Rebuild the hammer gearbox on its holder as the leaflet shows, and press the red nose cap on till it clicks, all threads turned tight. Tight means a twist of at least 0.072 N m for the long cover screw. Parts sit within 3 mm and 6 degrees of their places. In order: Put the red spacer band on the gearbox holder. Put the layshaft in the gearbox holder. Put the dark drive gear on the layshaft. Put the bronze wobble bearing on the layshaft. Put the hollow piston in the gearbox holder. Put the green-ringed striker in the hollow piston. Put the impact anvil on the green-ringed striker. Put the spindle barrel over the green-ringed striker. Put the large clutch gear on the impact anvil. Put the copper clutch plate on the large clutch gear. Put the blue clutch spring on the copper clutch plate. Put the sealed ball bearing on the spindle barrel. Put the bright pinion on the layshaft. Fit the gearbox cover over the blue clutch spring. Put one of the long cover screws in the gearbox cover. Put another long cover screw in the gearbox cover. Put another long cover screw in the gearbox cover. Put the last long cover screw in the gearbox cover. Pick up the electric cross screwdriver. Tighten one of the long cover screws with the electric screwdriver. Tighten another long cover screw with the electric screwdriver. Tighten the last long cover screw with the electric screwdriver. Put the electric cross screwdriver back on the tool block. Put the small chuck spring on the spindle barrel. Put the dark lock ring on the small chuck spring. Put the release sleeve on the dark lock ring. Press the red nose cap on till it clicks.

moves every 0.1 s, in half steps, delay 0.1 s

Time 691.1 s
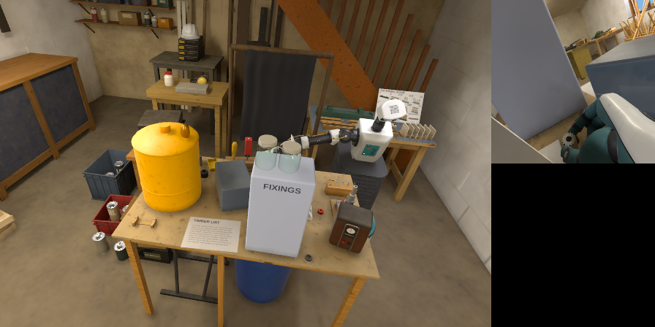C535 R549736536550541423423481440004t515534624i515561625m506545562r490543556l478542551e598734648

R510408494473498474500
R511406498473496474500
R510404501470496474500
R509402504470494474500
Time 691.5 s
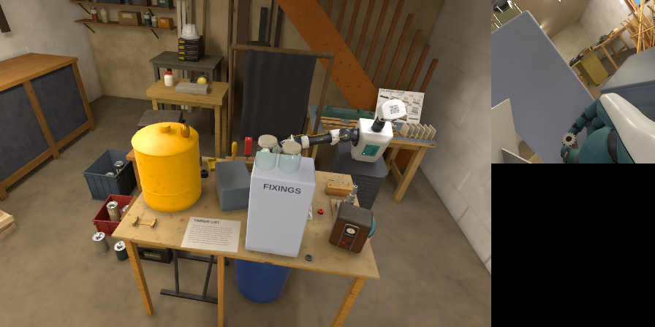C535 R551717534556516419420484442004t515534624i515561625m506545562r490543556l478542551e597732646

R510404508473492474500
R511404510473492474500
R511404514473492474500
R509406518471490475500
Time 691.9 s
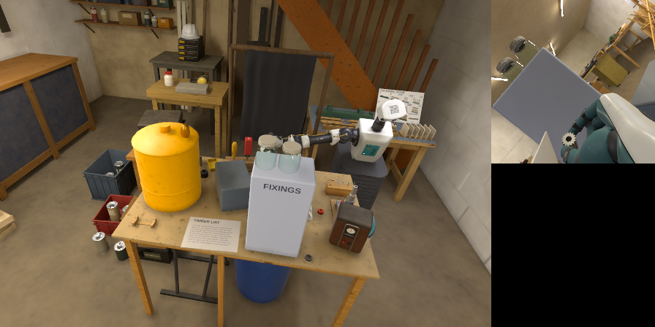C535 R552696535561489422421488440004t515534624i515561625m506545562r490543556l478542551e597729644

R506408522471488475500
R507410524473488474500
R507412528473488474500
R505414532474486476500
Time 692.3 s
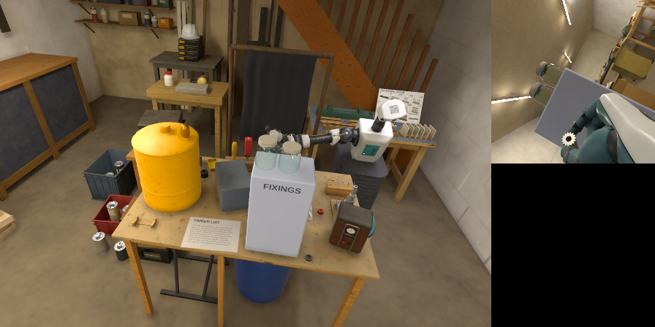C535 R553677540562463431424490436004t515534624i515561625m506545562r490543556l478542551e596727642

R504414535474486476500
R505416536474484476500
R505418539472484477500
R503420545472482477500
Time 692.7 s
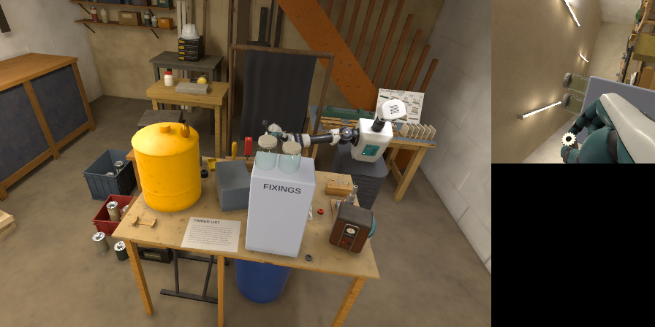C535 R553659547560441447429491430004t515534624i515561625m506545562r490543556l478542551e596724640

R507422547473482479500
R526418547477478486500
R547418544480474493500
R569424538484472505500
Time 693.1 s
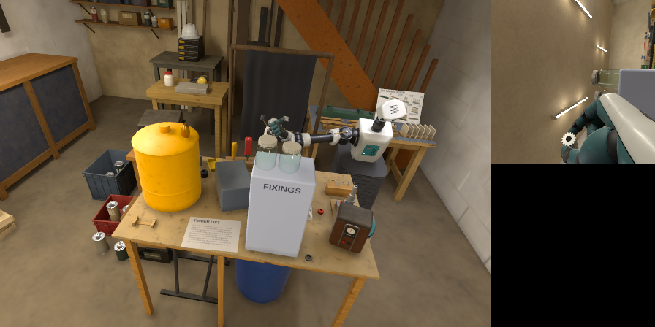C535 R556642557558425468439487422004t515534624i515561625m506545562r490543556l478542551e596722640

R584434531488474512500
R596454520496476521500
R602470511505478527500
R604486503510480532500
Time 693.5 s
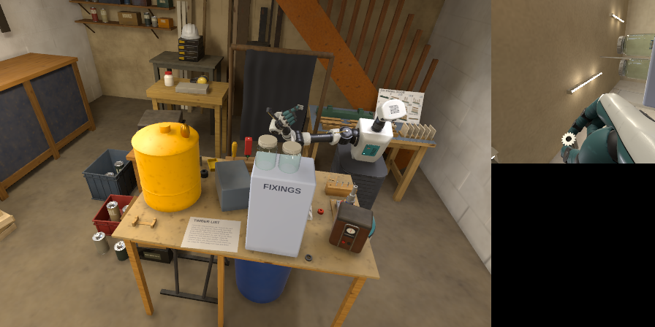C535 R573631563570430484456477413004t515534624i515561625m506545562r490543556l478542551e596720640

R602496500511482533500
R596508497511486533500
R593516496513488534500
R586526493514492536500
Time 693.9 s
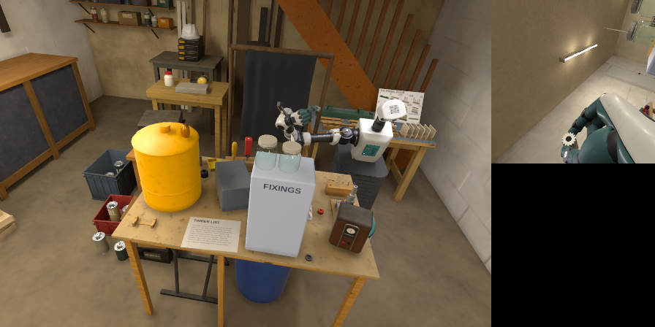C535 R594633563586450488473475407004t515534624i515561625m506545562r490543556l478542551e596719639

R579532488513496537500
R572542480513500537500
R565550475513504537500
R557554475511506538500
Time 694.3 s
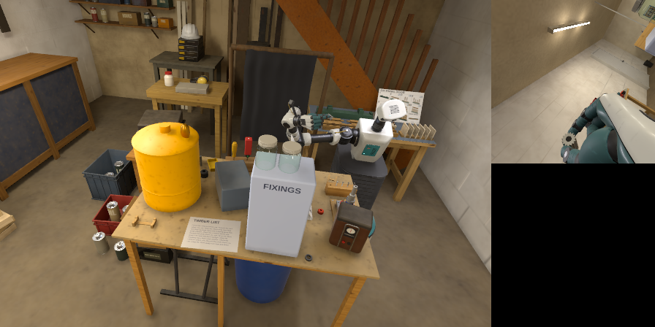C535 R610642559596474487481479404004t515534624i515561625m506545562r490543556l478542551e596720638

R550556475508508537500
R546560475508508537500
R543562474506510538500t503513496
R540562476506510538500
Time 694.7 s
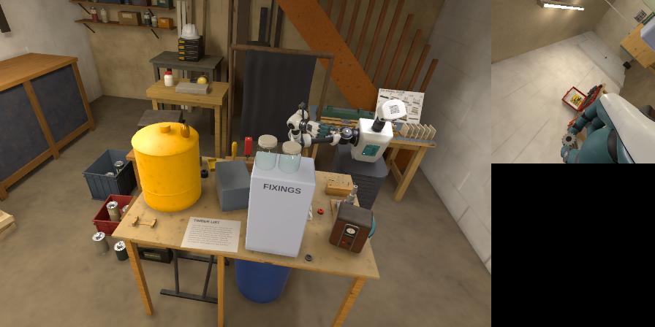C535 R620656553598501480481480404004t515534624i515561625m506545562r490543556l478542551e596722637

R539562479506508538500
R535562481505508539500
R533562485505506539500
R530560487502506538500
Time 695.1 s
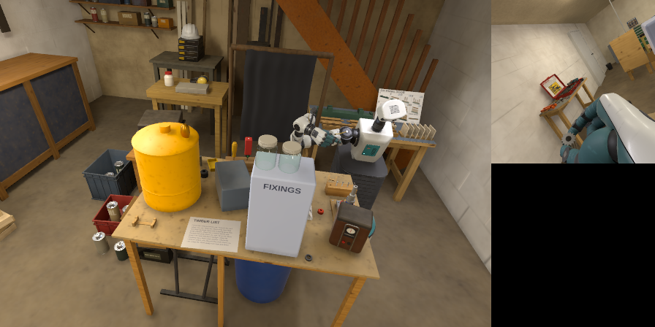C535 R627671548593529475481478404004t516534624i516561625m506545562r490543556l478542551e597724637

R528560488502506538500
R526558489502506538500
R523556491499506538500
R519546493498504532500
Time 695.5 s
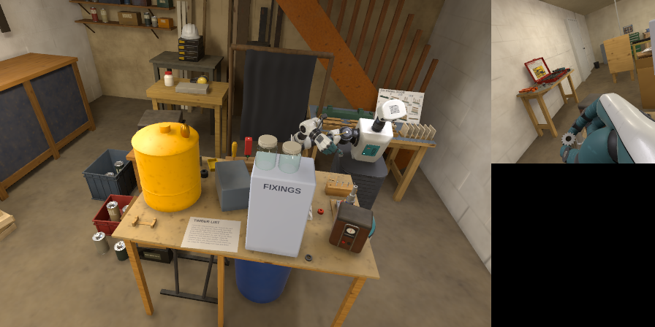C535 R632685546580553472484474405004t516534624i516561625m506545562r490543556l478542551e597727637

R514532496499502522500
R508516498500502512500
hold
hold
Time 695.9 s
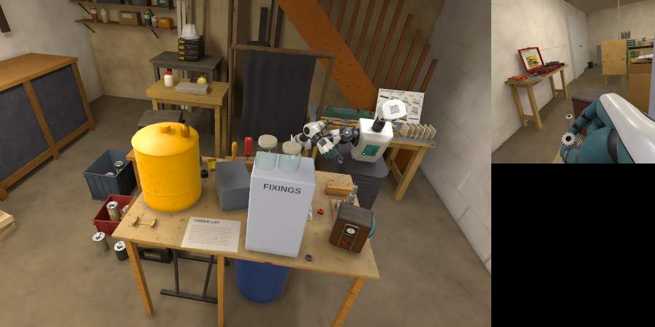C535 R633692544572563470486471405004t516534624i516561625m506545562r490543556l478542551e597729637

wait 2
R503498501
hold
Re501494506
Re501486513
Re502480520
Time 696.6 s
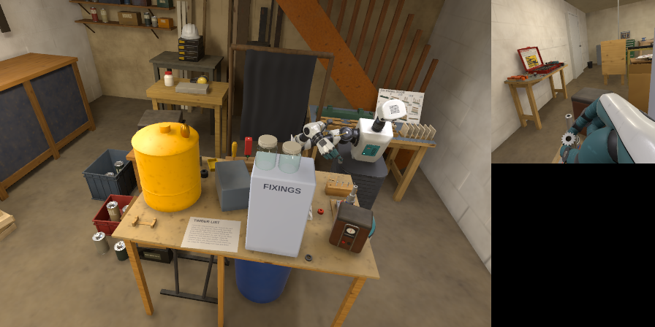C535 R633693544572563470486472405004t516534624i516561625m506545562r490543556l478542551e597729638

Re502480522
Re502478522
Re503476524
R503498501e503472524
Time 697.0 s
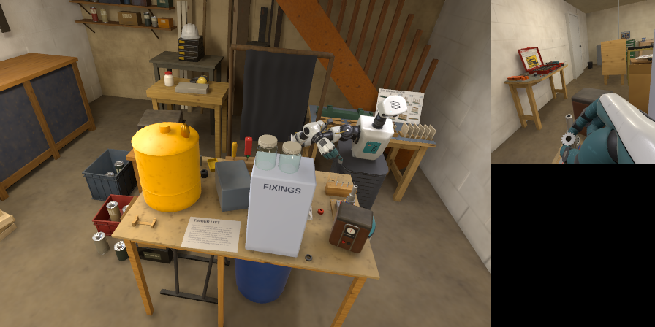C535 R633692544572563470486471405004t516534624i516561625m506545562r490543556l478542551e597725642

Rt501513496i502487496e505470525
Re504470523
Re506470522
Re507472519
